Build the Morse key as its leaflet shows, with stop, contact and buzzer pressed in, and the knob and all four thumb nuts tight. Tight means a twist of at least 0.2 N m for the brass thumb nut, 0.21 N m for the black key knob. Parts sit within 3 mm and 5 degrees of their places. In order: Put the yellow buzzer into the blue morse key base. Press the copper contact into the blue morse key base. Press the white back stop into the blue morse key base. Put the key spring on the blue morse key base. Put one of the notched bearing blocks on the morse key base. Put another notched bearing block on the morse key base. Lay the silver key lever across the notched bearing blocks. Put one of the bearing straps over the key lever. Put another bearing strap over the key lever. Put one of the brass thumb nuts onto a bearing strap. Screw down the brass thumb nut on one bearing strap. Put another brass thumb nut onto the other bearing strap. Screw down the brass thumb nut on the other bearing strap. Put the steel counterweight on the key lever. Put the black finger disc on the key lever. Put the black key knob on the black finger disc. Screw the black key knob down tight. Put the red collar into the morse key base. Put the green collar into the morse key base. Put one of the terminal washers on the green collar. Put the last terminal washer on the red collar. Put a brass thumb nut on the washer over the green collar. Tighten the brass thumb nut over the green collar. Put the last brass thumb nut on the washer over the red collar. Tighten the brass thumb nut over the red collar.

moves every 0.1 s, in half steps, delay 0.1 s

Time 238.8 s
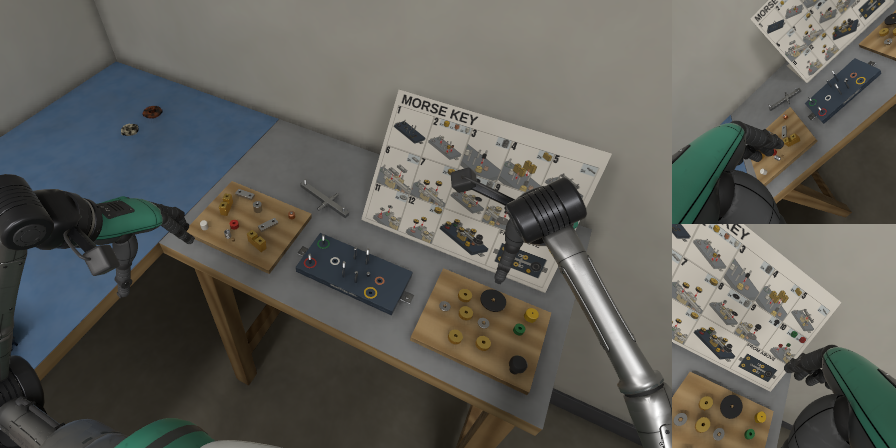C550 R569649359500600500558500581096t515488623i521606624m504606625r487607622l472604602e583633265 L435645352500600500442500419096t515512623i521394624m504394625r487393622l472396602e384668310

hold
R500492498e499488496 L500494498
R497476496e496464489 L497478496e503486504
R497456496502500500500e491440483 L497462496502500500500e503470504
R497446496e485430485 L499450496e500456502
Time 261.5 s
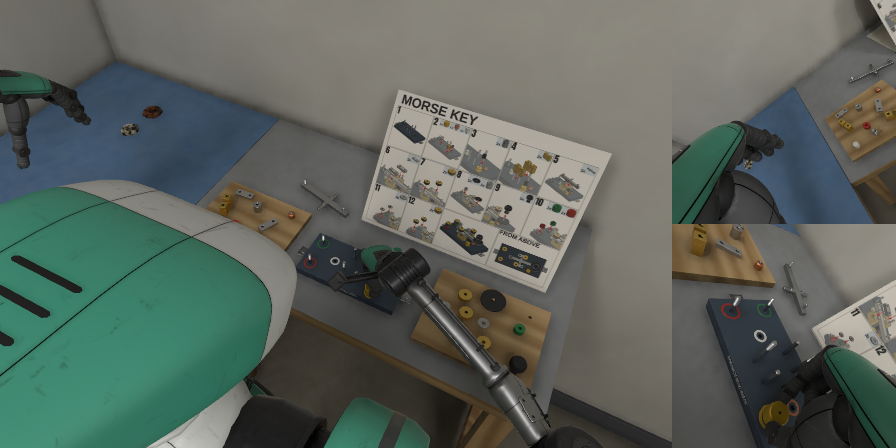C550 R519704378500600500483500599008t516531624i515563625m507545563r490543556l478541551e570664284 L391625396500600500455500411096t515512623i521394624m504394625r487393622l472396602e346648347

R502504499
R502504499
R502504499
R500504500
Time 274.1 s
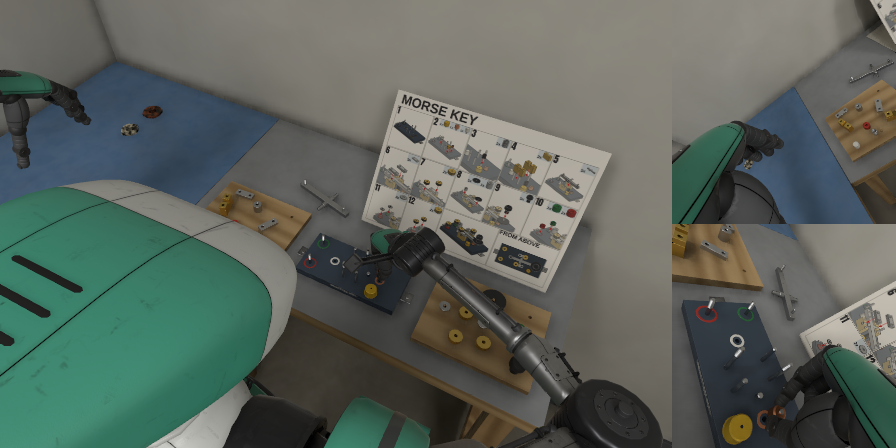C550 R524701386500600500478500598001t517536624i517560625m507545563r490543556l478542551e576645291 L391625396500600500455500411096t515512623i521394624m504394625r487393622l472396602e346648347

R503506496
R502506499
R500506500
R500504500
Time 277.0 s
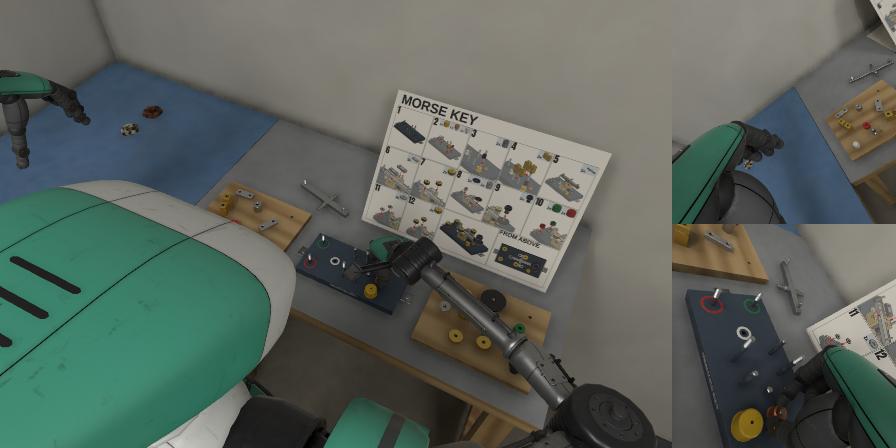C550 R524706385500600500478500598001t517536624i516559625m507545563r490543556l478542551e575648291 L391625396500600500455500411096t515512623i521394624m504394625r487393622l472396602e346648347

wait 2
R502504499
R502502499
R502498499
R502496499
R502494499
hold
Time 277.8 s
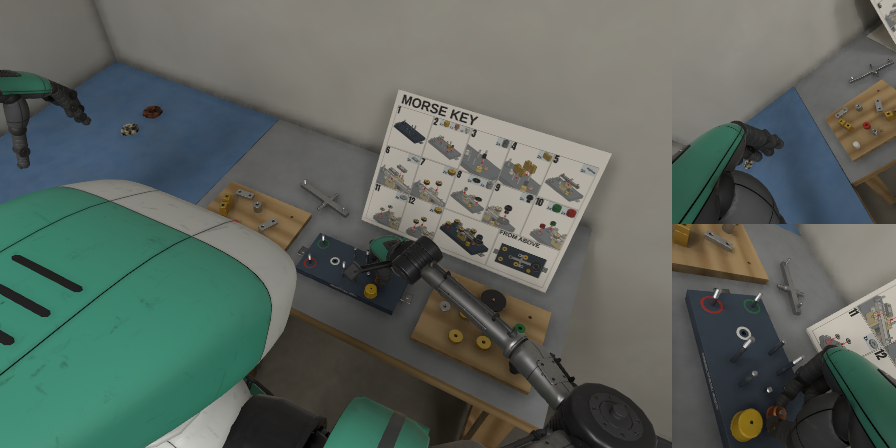C550 R524706385500600500478500598001t517536624i516559625m507545563r490543556l478542551e575648291 L391625396500600500455500411096t515512623i521394624m504394625r487393622l472396602e346648347

R502494499
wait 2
Lm500501500
Li498500500m500515500r500508501l500501501
Li496500500m500547485r500538496l502520507
Li495500500m501554465r502562471l505552498
Lm502540454r502552451l507562471
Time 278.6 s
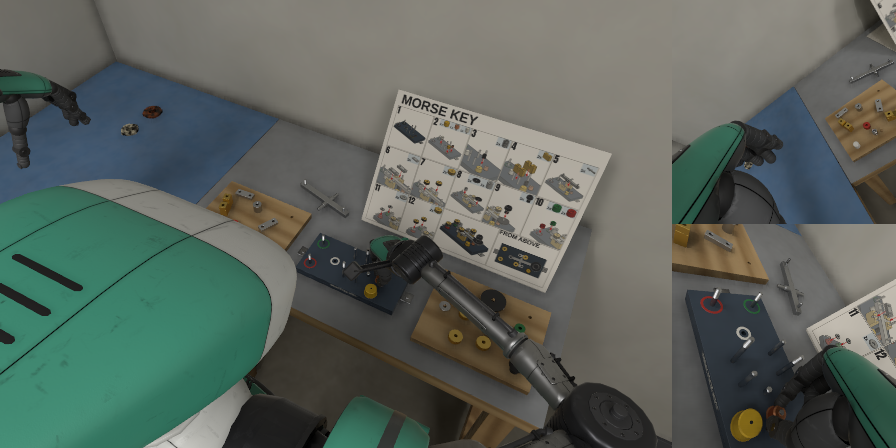C550 R524706385500600500478500598001t517536624i516559625m507545563r490543556l478542551e575647291 L391625396500600500455500411085t515512623i518395624m504429618r487421621l473409608e346648347

Rt501526489 Li498500500m502516466r503524452l505539452
Ll502512464
Lm501501495l500499484
hold
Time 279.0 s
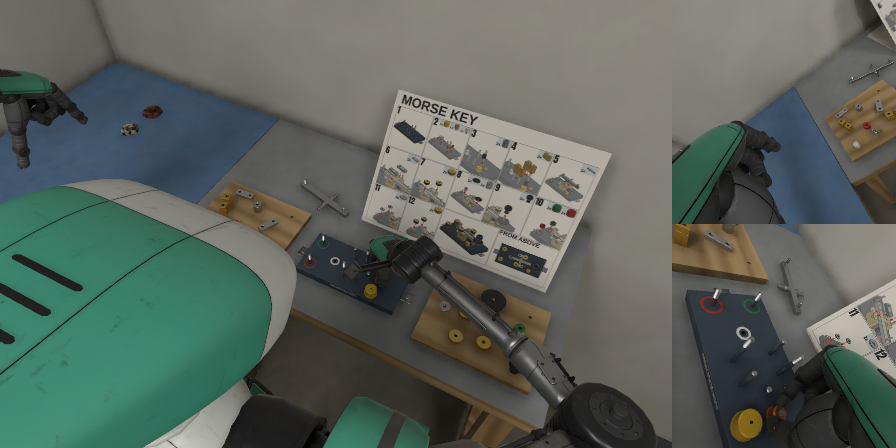C550 R524706385500600500478500598001t516535624i516559625m507545563r490543556l478542551e575647291 L391625396500600500455500411072t515512623i515395624m506456576r490460567l479462563e346648347

Rt500514496i502486495 Lt500495501i500505501r500500499l500499497
R502498499t500501500i500499500 L502502499500502500500t500489502i500511502
Rt500499500i500501500 L504504500500504500500t500488501i500512501e496498493
Rt500499500i500501500 L505506502500506500500t500488500i500513500
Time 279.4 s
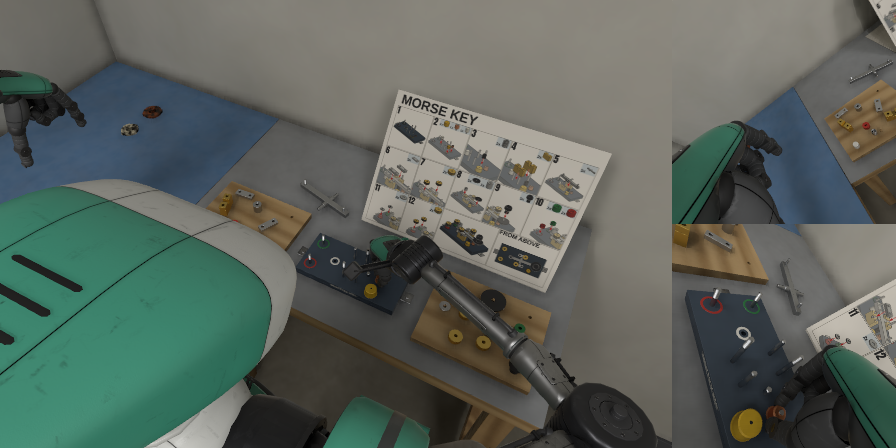C550 R524706385500600500478500598004t517534625i516561626m507545563r490543556l478542551e575647291 L391626396500600500454500411056t515502625i515405626m507456575r490460566l478461560e346648347

Rt500498499i500501499 L506510503500508500500t500490500i500511500
R500496500t500498499i500502499 L510514506500510500500t500489500i500512500
R500492500t500497500i500503500 L514516509500514500500t500488500i500512500
R500490500t500497500 L514520511500518500500t500490500i500512500e498506492
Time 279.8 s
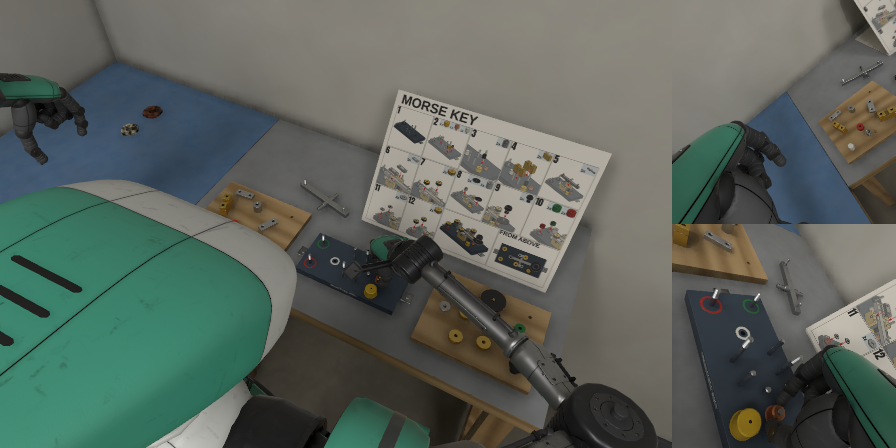C550 R524705385500600500478500598008t516532624i516564625m507545563r490543556l478542551e575647290 L393628398500600500447500415035t515488625i515421626m507456575r490460566l478460560e346649346

R500486500t499497500i499501500m500499504r500499502l500499501 L516526510500520500500t500491500i500505500
R499482498i499500500m500498507r500498506l501498505 L519528510500522500500t500492500i500505500
R499476498m500498508r500499504l500499504 L523532513502524499500t501492499i501511498m500500498r500500499l501500499
R500472500m500500505r500499507l500499503 L523536515502526499500t500500499i500502500m500500499r499500500l501500500
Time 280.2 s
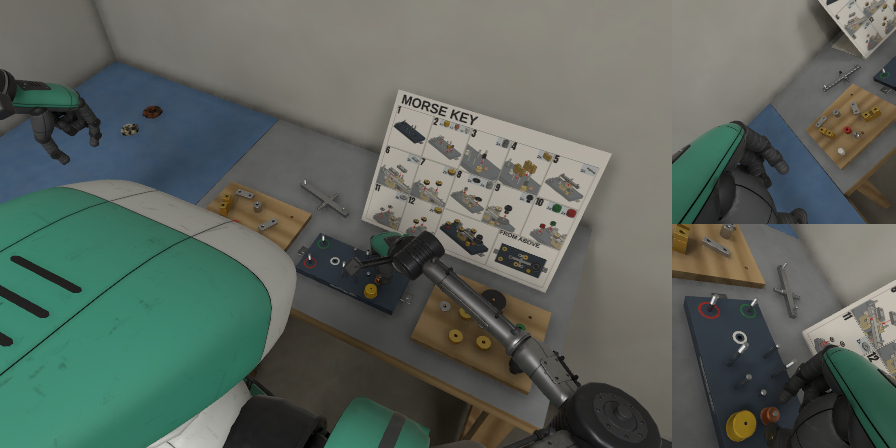C550 R524702385500600500478500598010t516529624i515565625m507543570r490541560l478540554e576646290 L398635400500600500433500425019t515478624i516431625m507456574r490460566l479460559e346651345

R500468500m499501503l501498503 L526538516500528500500t500496499i500503499r499500500
R500464500m499500502r500499504l501498503 L530538518499532498500t499500501i499496501r500500501
R501462497m500500502r500500502 L531540520499532498500
R504458495m500500502l500500501 L530542518502532499500t500501500
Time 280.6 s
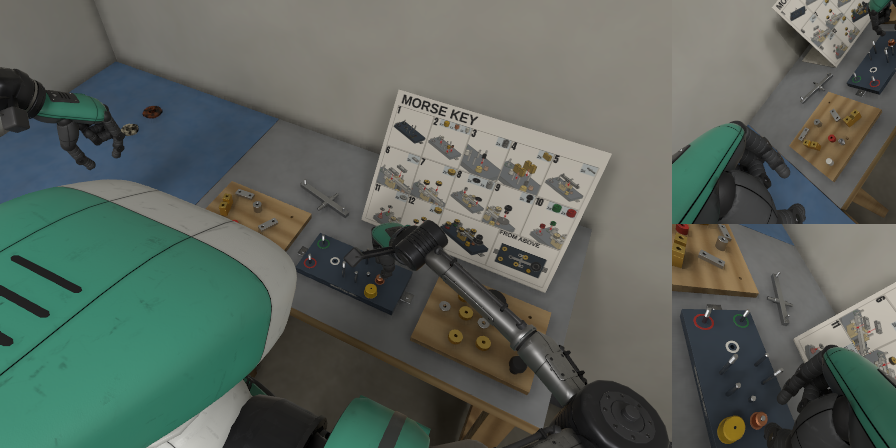C550 R524694385500600500478500598010t516529624i515565625m506543573r490540565l479538558e576643290 L404643404500600499418499443018t515477625i515430625m507456574r490460566l479461560e346652345

R512458492500496500500l500501501 L530542518502532499500
R519468481500490500500 L530540518500534500500
R527478475500486500500l500501501 L530540518500534500500
R532490470500482500500 L532542517502532499500
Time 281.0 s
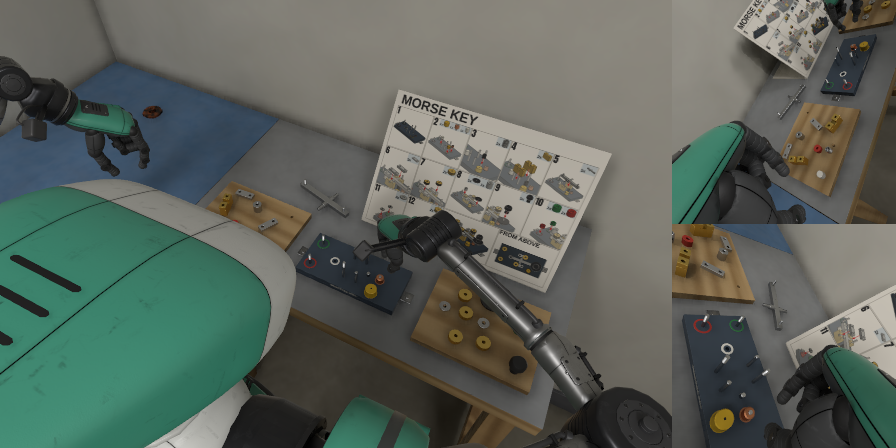C550 R528687382500600500472500596010t516529624i515565625m506543574r490540566l479539559e578640285 L410653409499600499406499465019t515477624i515430626m507456574r490460566l479461560e346650347

R533498467500482500500e512486458 L531544516501532497500e497474513
R533498467500482500500 L529542517501534497500
R533498467498482501500 L529542517502534499500
R534496466498482501500 L527542518500532500500
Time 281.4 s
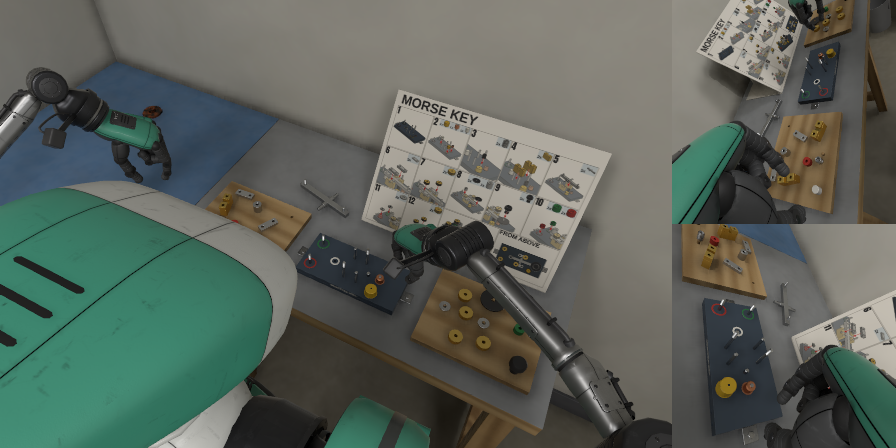C550 R535686375500600500459500591010t516529624i515565625m506543574r490540566l479539559e581638276 L417662412500600500400500490019t515477624i515430626m507456574r490460566l479461560e346642351

R536500466498482501500 L526546516500532500500
R534500466500480500500 L523546515502532499500
R534498466500482500500 L521546514502532499500
R535498464500482500500 L519546515499532498500
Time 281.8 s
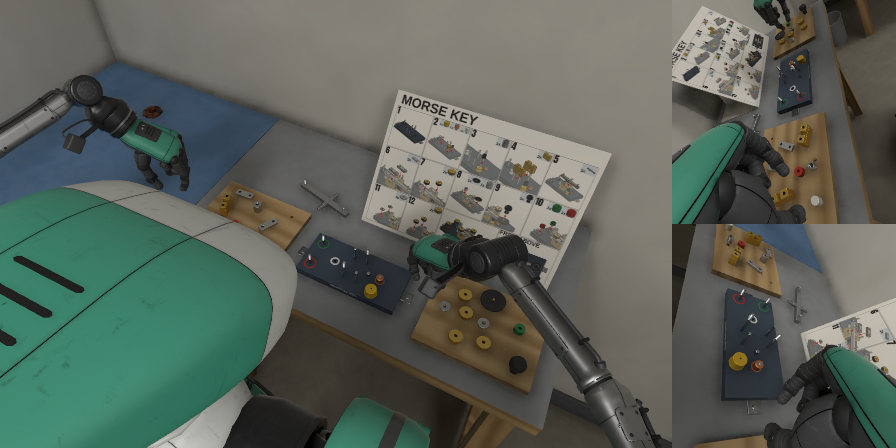C550 R543686367500600500447500585010t516529624i515565625m506543574r490540566l479539559e581637268 L422672416499600500401499515019t515477624i515430626m507456574r490460566l479461560e348626357

R536498466498482501500 L519548515499532498500
R536500466498482501500 L519550515502534499500
R534500466500482500500 L515550512502532499500
R533502467500482500500 L512548510502526499500
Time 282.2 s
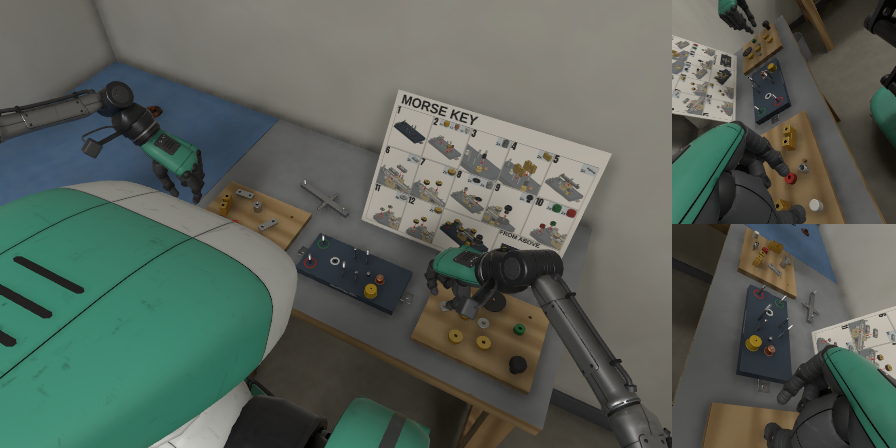C550 R551686360500600501436500577010t516529624i515565625m506543574r490540566l479539559e581636260 L426683419499600500408500538019t515477624i515430626m507456574r490460566l479461560e359612367

R530506471498482501500 L508544507500516500500
R526510473498484501500 L507540505500508500500
R522516477499486498500 L505538506
R515524485499488498500 L504532507
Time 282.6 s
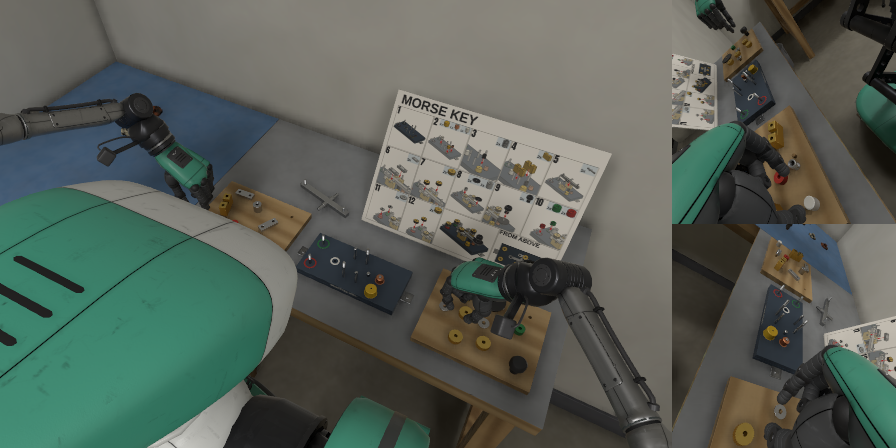C550 R556688354500600500427500568010t516529624i515565625m506543574r490540566l479539559e581635257 L427692421499600500411500546019t515477624i515430626m507456574r490460566l479461560e365612372

R507526492500492500500 L503528505
R501522497500494500500 L505524504
R500518500 L502518504
R500516500 L501514502
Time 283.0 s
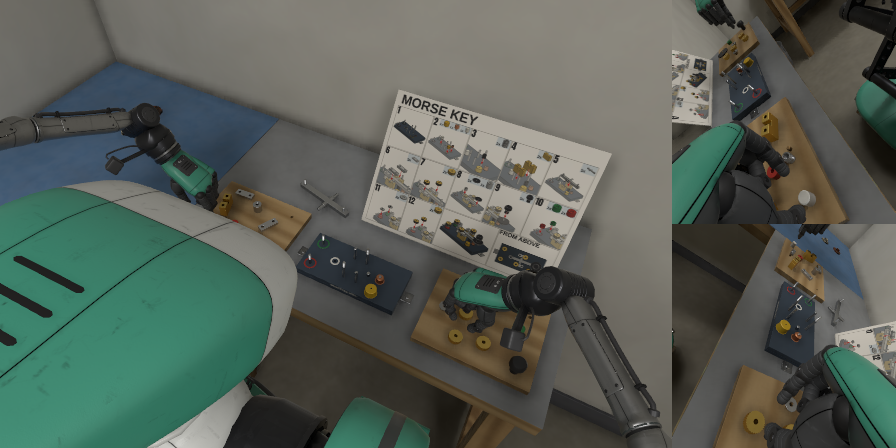C550 R557693353500600500424500564010t516529624i515565625m506543574r490540566l479539559e581637257 L428698422499600500411500546019t515477624i515430626m507456574r490460566l479461560e367614374

R500512500 L500512500
R498506501 L500508500
R498502501
L500500500
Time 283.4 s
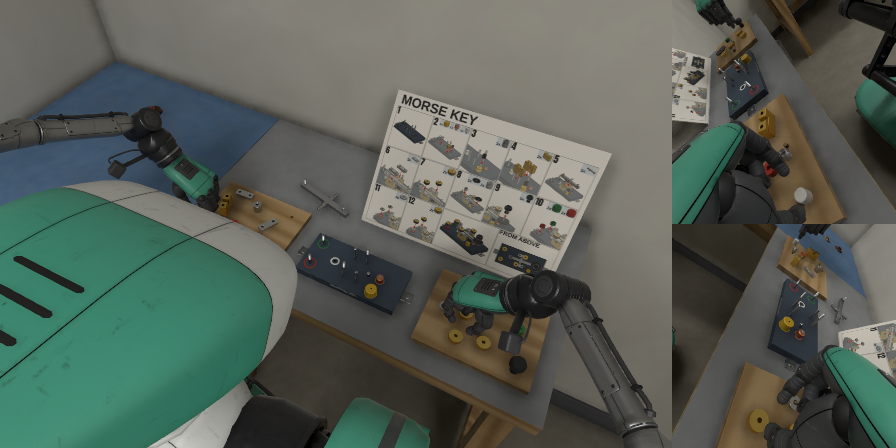C550 R557695353500600500424500565010t516529624i515565625m506543574r490540566l479539559e581637257 L428700422499600500411500546019t515477624i515430626m507456574r490460566l479461560e367614375

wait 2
L500502500t500499500i500502499
L498504501t501493499i501509498m500500499r500500499l500500499
L498508501t500499500i500502500m500500501l500501500
L500510500t500495499i500504499m499500500
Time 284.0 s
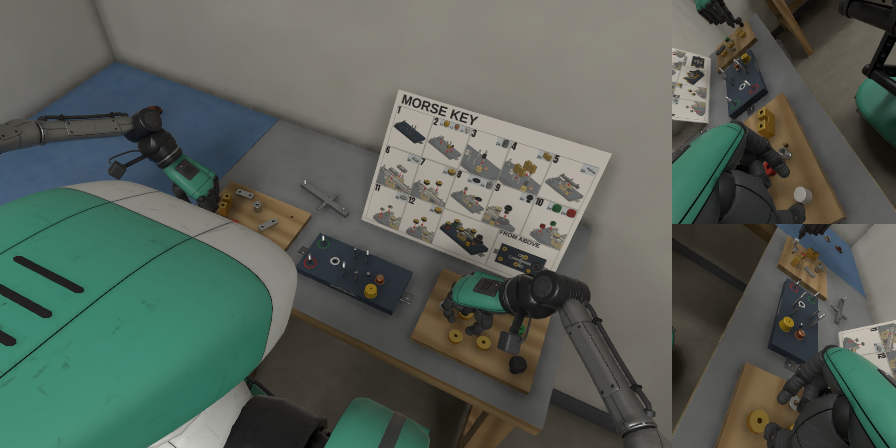C550 R557695353500600500424500565010t516529624i515565625m506543574r490540566l479539559e581637257 L428700422499600500411500546013t516473624i516435624m507456573r490460566l479461559e368615375

L500512500t501486497i502512497m500500498r500500497l500500498
L500512500t499500500i500501500m499500500r500500501l500499500
L499512498t499505502i499494502m500500501r500500501l500500501
L498510501
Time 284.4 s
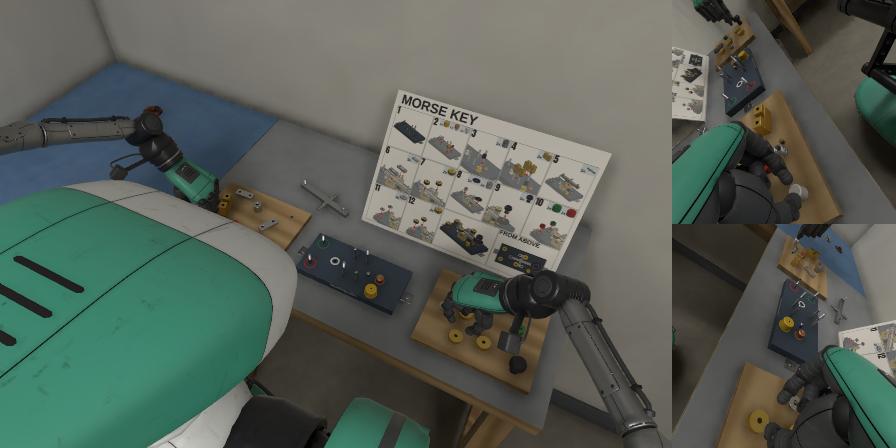C550 R557695353500600500424500565010t516529624i515565625m506543574r490540566l479539559e581637257 L428703422500600500411500546005t516468623i516439624m506456573r490460565l478461559e368616376

L498510501t500504501
L500510500
L500510500
L499510503
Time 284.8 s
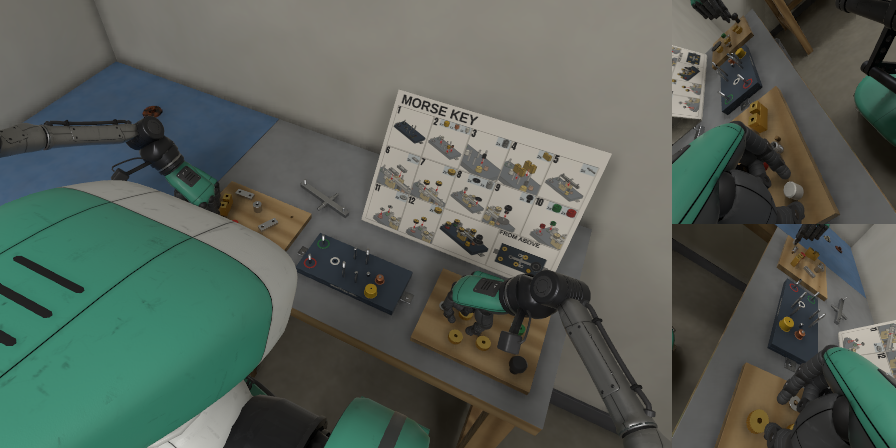C550 R557695353500600500424500565010t516529624i515565625m506543574r490540566l479539559e581637257 L428706422499600500411500546014t515474624i516433626m506456574r490460566l478461560e369616376

hold
hold
hold
Lt500494500i500505500
hold
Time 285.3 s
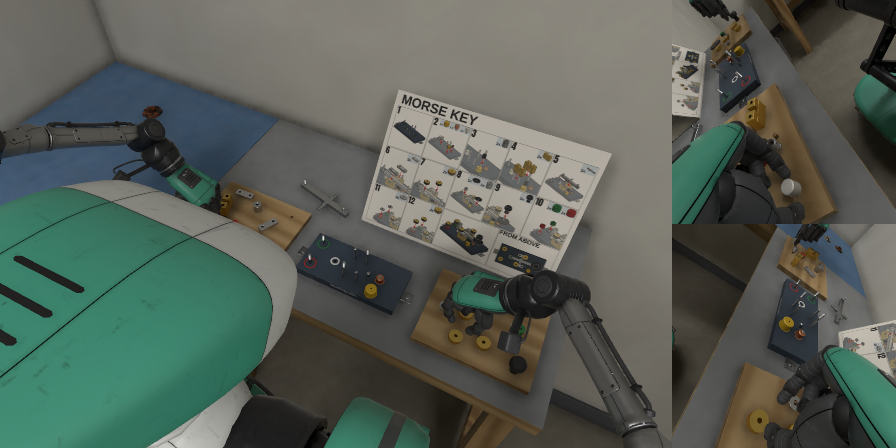C550 R557695353500600500424500565010t516529624i515565625m506543574r490540566l479539559e581637257 L428707422500600500411500546014t515474624i515433626m506456574r490460566l478461560e369617377

Li500506500
Lt500495500i500506500
Lt500496500i500501500
R500500500 Lt500495500
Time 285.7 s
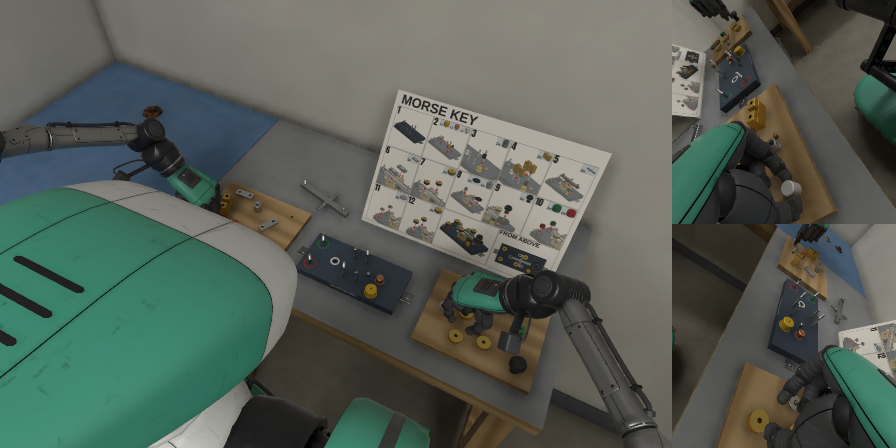C550 R557695353500600500424500565010t516529624i515565625m506543574r490540566l479539559e581637257 L428707422500600500411500546005t515467625i515438626m506456574r490460566l478461560e369617377

Lt501492497i502512496m500500499l501500499
Lt502483493i504523491m500500497r500500497l501500497
Lt503474488i506531486
Lm500500497r500500497l501500497
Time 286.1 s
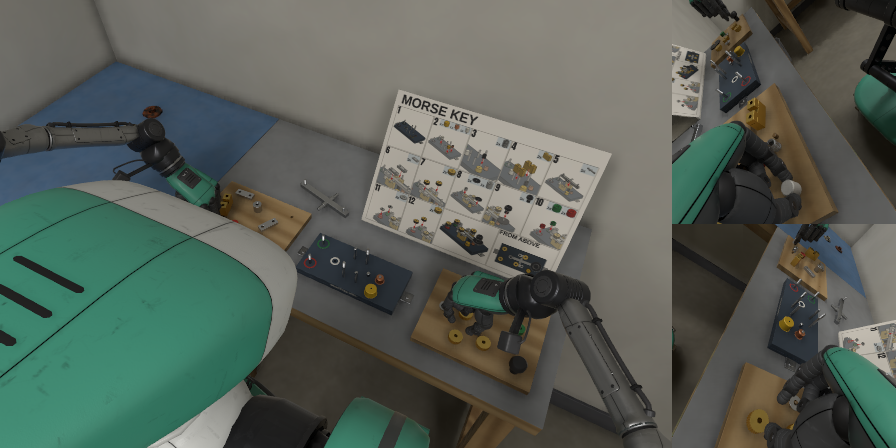C550 R557695353500600500424500565010t516529624i515565625m506543574r490540566l479539559e581637257 L428707422500600500411500546002t515465624i516440625m506456572r490460564l479461558e369617377

Lm500500497r500500497l501500497
L498494501m500500497
L500482500m500500497r500500497l500500498
L500462500m500500497r500500497l500500498
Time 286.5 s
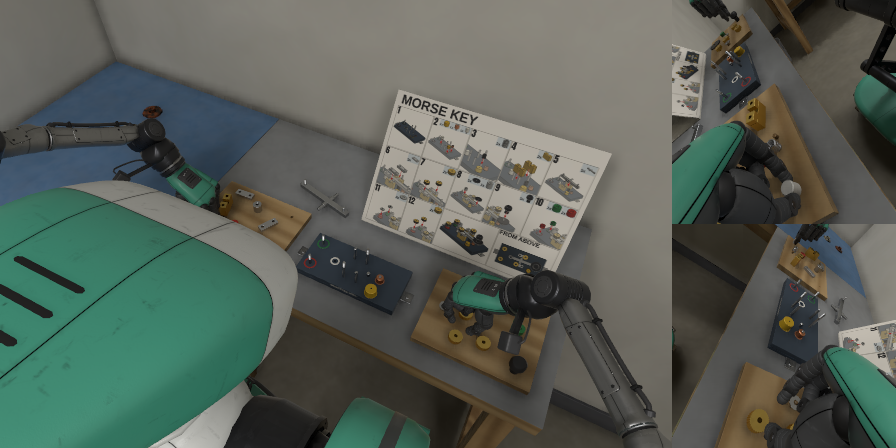C550 R557695353500600500424500565010t516529624i515565625m506543574r490540566l479539559e581637257 L428706422500600500411500546002t515465624i516440625m506456569r490460561l479461555e369616376

L498438501
L502422499i505528487m500500497r500499498l500499498e486472482
Re501494502 L511416494
L516416492m500500497l500499499
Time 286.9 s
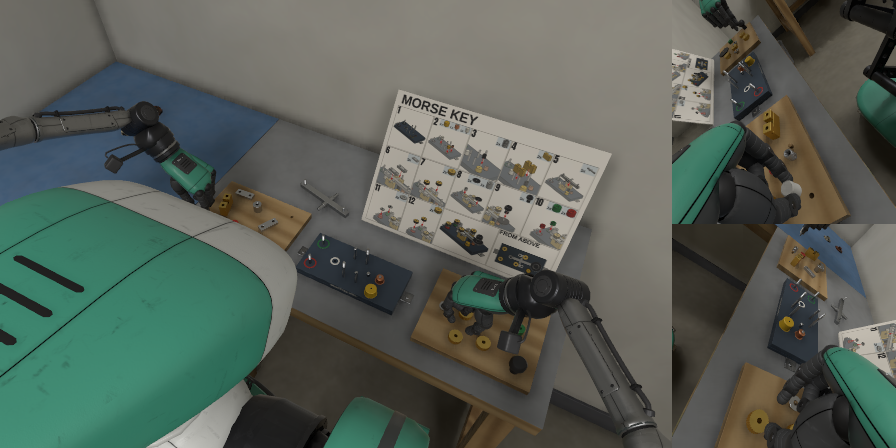C550 R557696353500600500424500565010t516529624i515565625m506543574r490540566l479539559e581637258 L428692422500600500411500545002t515465624i516441625m506456565r491460558l479460552e366611373

L518420491t504474489m500499498r499499499l500499499
L516434492
L513452495
L508472498t507474489r500498499l500499499
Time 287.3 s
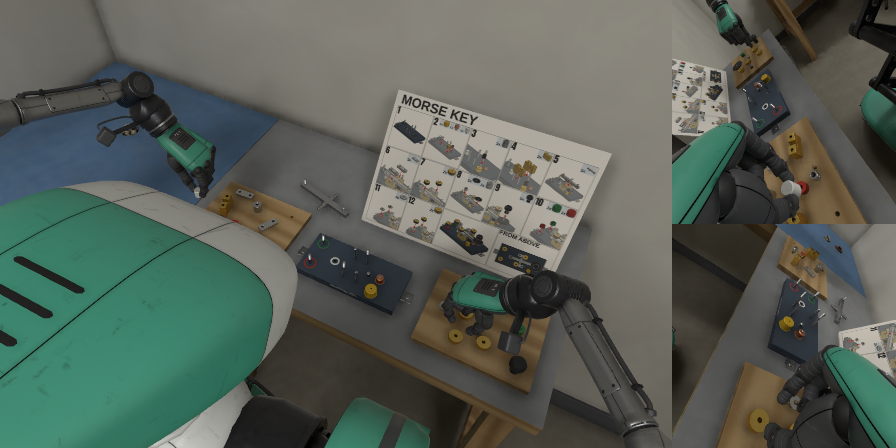C550 R557695353500600500424500565010t516529624i515565625m506543574r490540566l479539559e581636258 L432676421500600500411499546002t513465624i517441626m506455563r490459557l478459551e365607370

hold
hold
L500500500
hold
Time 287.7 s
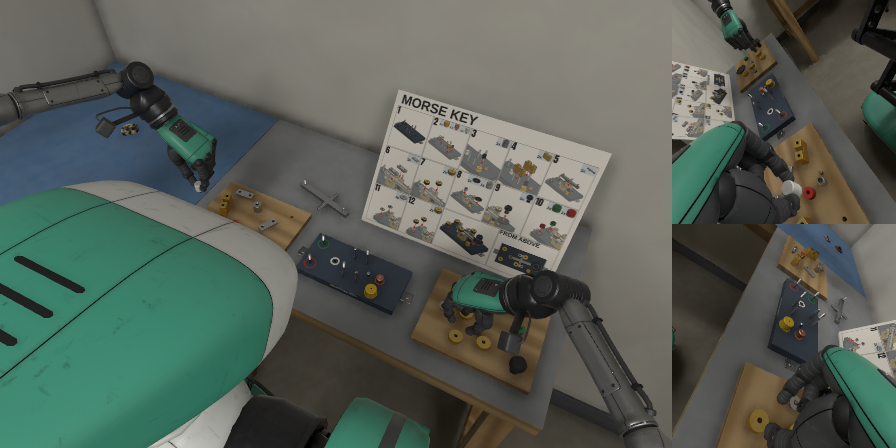C550 R557695353500600500424500565010t516529624i515565625m506543574r490540566l479539559e581636258 L432674420499600500411500546002t514465624i517441626m506455563r490457556l478458550e365606370

hold
L496500502499498498500
L491498505500496500500
L481498507500492500500
L475498508500490500500t508474489e485500488
L469498509500486500500
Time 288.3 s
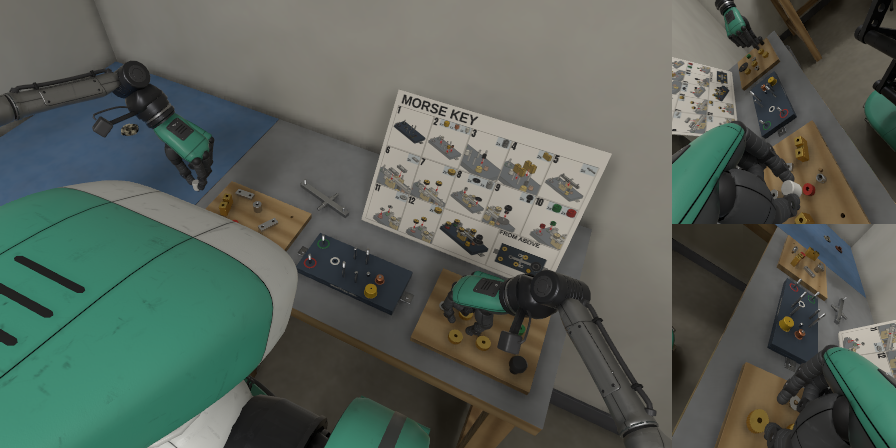C550 R557695353500600500424500565010t516529624i515565625m506543574r490540566l479539559e581636258 L430674422500600500409500542002t514465624i517441626m506455563r490457556l478458550e363607369

L463500510500484500500e482500482
L460504509500482500500
L459504512501482502500e476508479
L458506510501480502500e477506478
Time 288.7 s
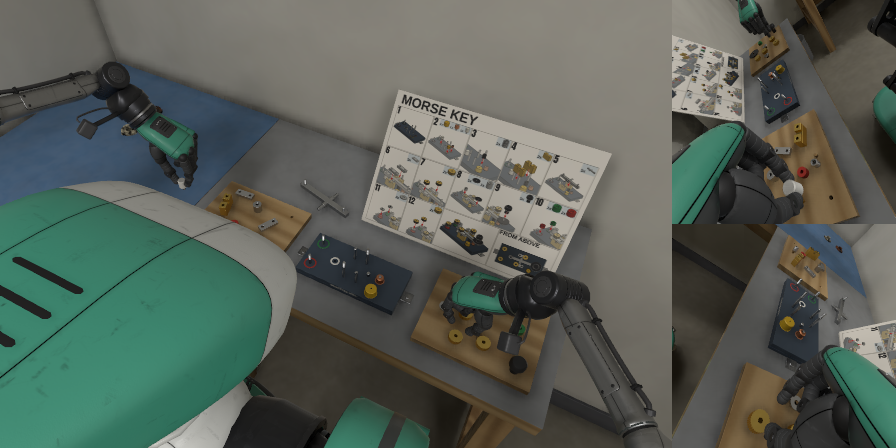C550 R557696353500600500424500565010t516529624i515565625m506543574r490540566l479539559e581636258 L422674424500600500405500530003t518466624i517441626m506455563r490457556l478458550e358609365

L458512506500478500500e476508476
L463518503500478500500t503473488i504527487
L471520504500478500500e475518477
L479536498500476500500
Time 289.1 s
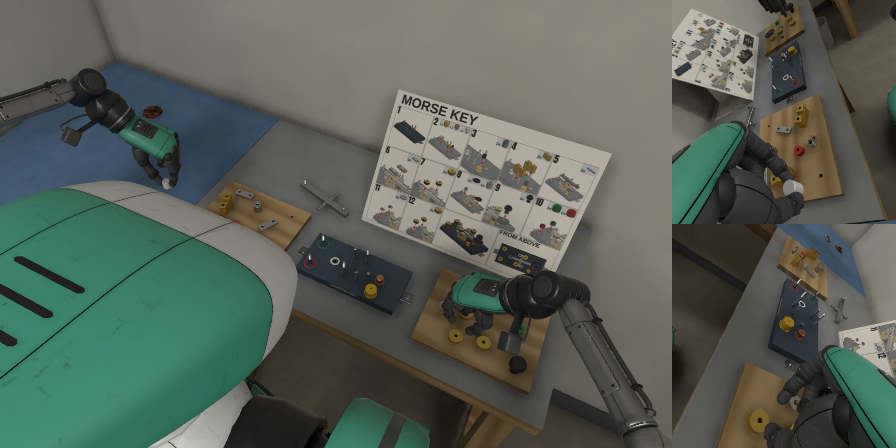C550 R557695353500600500424500565010t516529624i515565625m506543574r490540566l479539559e581636258 L413677425500600500401500514002t518466624i516441625m507455563r490457556l478458550e352612359

L493540495501478502500e474554480
L508536494501484502500e479582486
L514524497500490500500e487576493
L519518497500494500500t501474489
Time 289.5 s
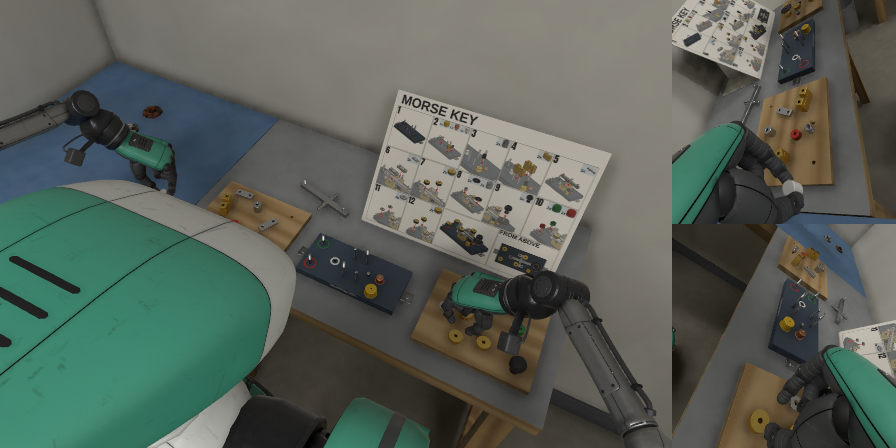C550 R557696353500600500424500565010t516529624i515565625m506543574r490540566l479539559e581636258 L413685424500600500400500500002t518465624i516441625m507455563r490457556l478458550e348626356

L522518495500496500500e503536501
Re500506500 L532524492500496500500e505534506
L546524492e511532512
L557518493e515530517
